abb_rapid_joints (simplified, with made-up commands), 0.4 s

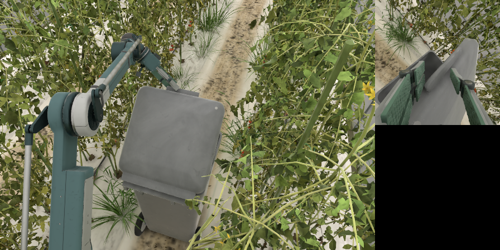R joints -15 47 105 -42 96 53, 1082 67 1196, 7 -67 -74, -66 -59 46, 65. Torso joints 215. Camera 44 -341 2098, 65 20 -74, 31 -95 1
MoveAbsJ [-14.6,47.4,105.2,-41.7,95.6,52.7], v10, fine, tool0;
g_MoveTo 64.8;
Set_torso [215.2];

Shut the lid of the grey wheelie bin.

MoveAbsJ [-13.8,56.3,106.7,-41.9,94.7,39.1], v300, fine, tool0;
g_MoveTo 72.3;
